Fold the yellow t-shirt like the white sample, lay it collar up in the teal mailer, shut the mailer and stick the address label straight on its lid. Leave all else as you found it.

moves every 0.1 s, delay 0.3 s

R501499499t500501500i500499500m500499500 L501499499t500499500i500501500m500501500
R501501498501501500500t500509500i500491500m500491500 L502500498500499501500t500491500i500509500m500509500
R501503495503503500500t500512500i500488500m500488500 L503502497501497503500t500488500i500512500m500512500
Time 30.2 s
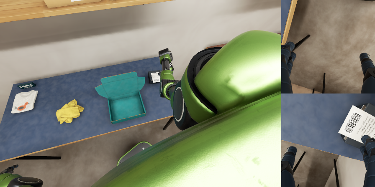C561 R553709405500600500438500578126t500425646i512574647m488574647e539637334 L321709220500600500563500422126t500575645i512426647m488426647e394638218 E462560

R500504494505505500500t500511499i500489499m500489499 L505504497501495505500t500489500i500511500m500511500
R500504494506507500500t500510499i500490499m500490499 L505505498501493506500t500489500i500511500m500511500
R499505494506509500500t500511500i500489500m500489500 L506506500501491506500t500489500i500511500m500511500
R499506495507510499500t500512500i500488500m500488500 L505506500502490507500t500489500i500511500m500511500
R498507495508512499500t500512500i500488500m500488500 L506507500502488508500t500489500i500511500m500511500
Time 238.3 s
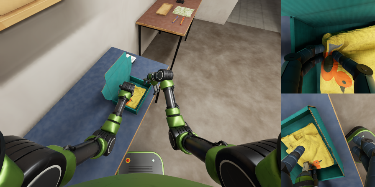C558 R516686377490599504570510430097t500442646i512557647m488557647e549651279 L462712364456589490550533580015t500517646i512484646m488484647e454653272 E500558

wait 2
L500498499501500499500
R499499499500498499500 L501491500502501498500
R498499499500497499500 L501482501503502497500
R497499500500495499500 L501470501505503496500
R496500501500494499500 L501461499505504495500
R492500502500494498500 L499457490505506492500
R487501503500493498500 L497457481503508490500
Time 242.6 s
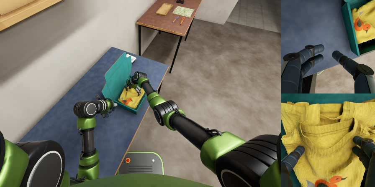C558 R481714386500600500594500465098t500442646i512557647m488557647e530633304 L452671321498599516576491564016t500517645i512484647m488484647e447656223 E500558

R508499510500504501500i500500499
R508499510500504500500
R509499510500504500500
R508499509500504500500
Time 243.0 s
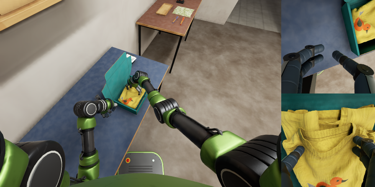C558 R483714389500600500592500461098t500442646i512557647m488557646e530631306 L452671321498599516576491564016t500517645i512484647m488484647e447656224 E500558

R508499509
R506499506500503500500m500500501
R504499504
Rt500500499
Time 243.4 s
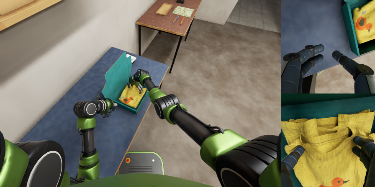C558 R485714393500600500590500457098t500442646i512557646m488557646e531627309 L452671321498599516576491564016t500517645i512484647m488484647e447656223 E500558

hold
hold
Rt500499500
hold
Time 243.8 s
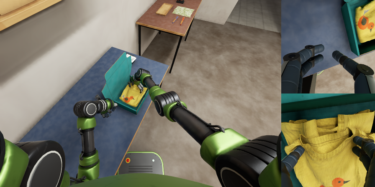C558 R486714394500600499589500455098t500442645i512557646m488557647e530625312 L452671321498599516576491564016t500517645i512484647m488484647e447656223 E500558

hold
hold
hold
Rt500501501
hold
hold
Rm500499499
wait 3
R501491499t500505500i500493501m500493501 L501500500t500506500i500494500m500494500
R501482499t500511500i500487501m500486501 L502500501
R502472498t500511499i500487500 L503501504500499501500
R504466497t500511500i500488500m500488500 L506502508
R508461495501501500500t500512500i500488500m500489500 L510505517499497502500
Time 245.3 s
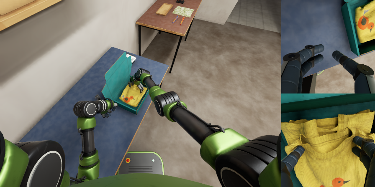C558 R486714394500600499589500455095t500443646i512556646m488555646e531625311 L452671321498599516576491564019t500518645i512483647m488482647e447656223 E500558

R513459493501502501500t500512500i500488500m500488500 L514507527499495502500
R521465490501502502500t500512500i500488500m500488500 L519510536498494502500
R527473489501502503500t500512500i500488500m500488500 L522512542499494502500
R530481487500502502500t500502500i500499500m500499500 L523513544499495502500
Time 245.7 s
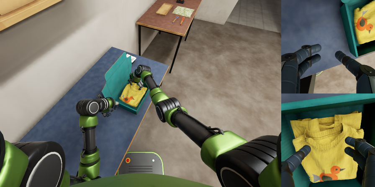C558 R488701394500600500589500454061t500460646i512538647m488538647e534634304 L454673325496599515575493566028t500523645i512478647m488478647e446657229 E500558

R531485486500502502500t500509498i500493499m500493499 L523514544499495502500
R531487486500502502500t500504500i500496500m500496500 L522514544500496501500
R531489486501503502500t500505500i500495500 L522514543500496501500
R530491487501503502500t500505499i500496499m500495499 L522514543500495501500
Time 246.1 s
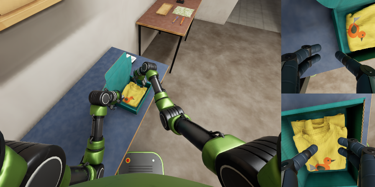C558 R496692391497600502588503452040t500470646i512528647m488527647e539639299 L460677338493599513571496571028t500523645i512478647m488478647e445658240 E500558

R529493487t500513496i500490497m500489497 L522515543500495501500
R529495488500502501500t500500501i500500501m500501500 L523516544500494502500
R528497489500503501500t500496502i500503501m500504501 L522516543500494502500
R528497489500503502500 L523516543500494501500
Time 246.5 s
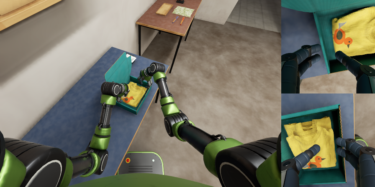C558 R506688386494600503586506449030t500476645i512523646m488523647e544644292 L468682354491599511567498574028t500523645i512478647m488478647e447657255 E500558

R527497489 L522517542500494501500
R527497489500502501500t500499500 L522518542501494501500
R526498490500502501500 L522518541501494501500
R524499491500503501500 L520516538501494501500
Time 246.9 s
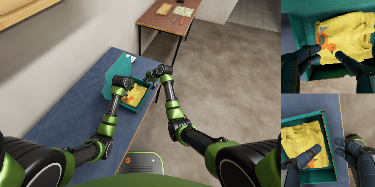C558 R516687383493600503584508447028t500477646i512522646m488522646e549648287 L475688370488599509561501579028t500523645i512478647m488478647e452654270 E500558

R521499492 L518514533501495501500
R517499493500502500500 L514512526501496501500
R512499494 L511509520500497500500
R507499496 L506505511
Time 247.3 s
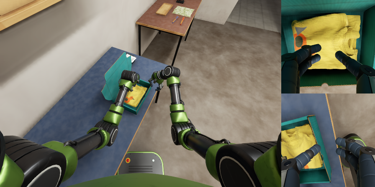C558 R526686379491600504583510445030t500476646i512523646m488523647e552650283 L483695385485599508555502584028t500523645i512478647m488478647e457648284 E500558

hold
L500500500501500500500
hold
hold
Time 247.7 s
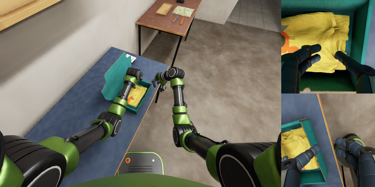C558 R531686378491600504582510443030t500476646i512523646m488523647e554651281 L487699394484599507551502586028t500523645i512478647m488478647e460642292 E500558

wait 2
L499499499
R499499499
L498499499
hold
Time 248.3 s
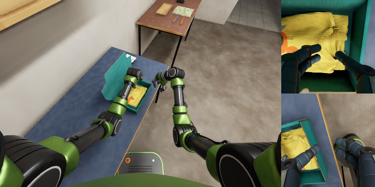C558 R531686378491600504582510443030t500476646i512523646m488523647e554651281 L487699394484599507551502586028t500523645i512478647m488478647e461642292 E500558

L499499499
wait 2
L501503501501499498500t500499500i500501500m500502500
L502507503501497496500t500495499i500504499m500505499
L502512504502496494500t500499500i500501500m500502500
L503515505502496492500t500495499i500504499m500504499
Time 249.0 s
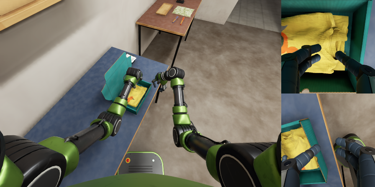C558 R531686378491600504582510443030t500476646i512523646m488523647e554651281 L487699394484599507551502586028t500523645i512478647m488478647e461642292 E500558

L502518504502497493500t500499500i500501500m500501500
L502519503502497494500t500495499i500504499m500504499
L501519502t500501501i500500501m500499501
L501519501t500502501
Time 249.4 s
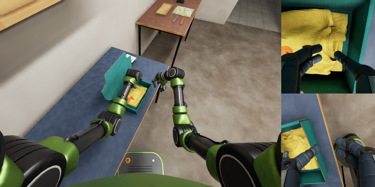C558 R531686378491600504582510443030t500476646i512523646m488523647e554651281 L488703396490599509548497588022t500520645i512480646m488481646e460642292 E500558

L500516501
L500514500m500499500
hold
hold
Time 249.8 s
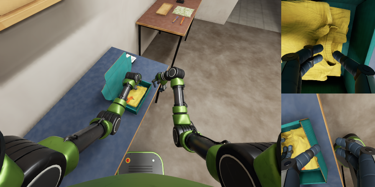C558 R531686378491600504582510443030t500476646i512523646m488523647e554651281 L488710397495599510545493589020t500519645i512481647m488482647e460642293 E500558

L500500498
hold
hold
hold
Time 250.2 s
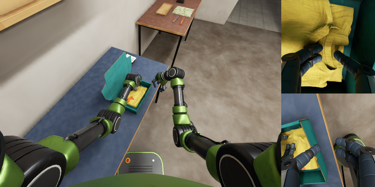C558 R531686378491600504582510443030t500476646i512523646m488523647e554651281 L489714397495599510545493589022t500520646i512481647m488481647e460641294 E500558

hold
Lt500495500i500506500m500506500
hold
Lt500495500i500506500m500506500
Lt500495500i500506500m500506500
Lt500495500i500506500m500506500
Lt500495500i500506500m500506500
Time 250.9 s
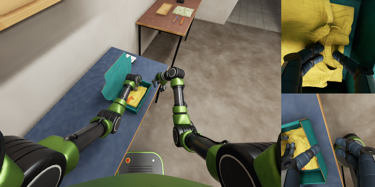C558 R531686378491600504582510443030t500476646i512523646m488523647e554651281 L489714397495599510545493589014t500517646i512485647m488485647e460641294 E500558

Lt500495500i500506500m500506500
Lt500495500i500506500m500506500
Lt500495500i500506500m500506500
Lt500495500i500505499m500505499
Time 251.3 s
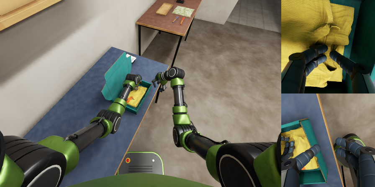C558 R531686378491600504582510443030t500476646i512523646m488523647e554651281 L489714397495599510545493589002t500511646i512492647m488491647e460641294 E500558

Lt500498499i500503499m500502499
Lt500494497i500506497m500506497
Lt500490495i500509496m500509496
Lt500488494i500511495m500511495
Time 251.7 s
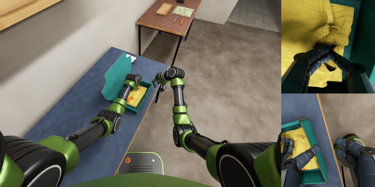C558 R531686378491600504582510443030t500476646i512523646m488523647e554651281 L489714397495599510545493589000t500506646i512497648m488497648e460641294 E500558

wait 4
L500497500501500500500
L500494500502500499500
L500491500503500498500
L500489500504500498500
L500488501505500498500m500509496
L500488501505500498500
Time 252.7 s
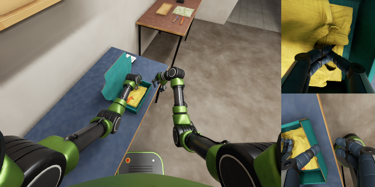C558 R531686378491600504582510443030t500476646i512523646m488523647e554651281 L489713398495599511545492589000t500504645i512499647m488499647e460641294 E500558

L500490500504500498500
L500492500503501498500t500501501i500497500m500497500
L500494501
L500497500501500499500
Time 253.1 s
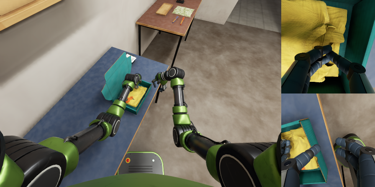C558 R531686378491600504582510443030t500476646i512523646m488523647e554651281 L489709398498599516545486588000t500504645i512499647m488499647e459643291 E500558

Lt500499499
Li500501499m500501499
Lt500499499
Lt500498499i500502499m500502499
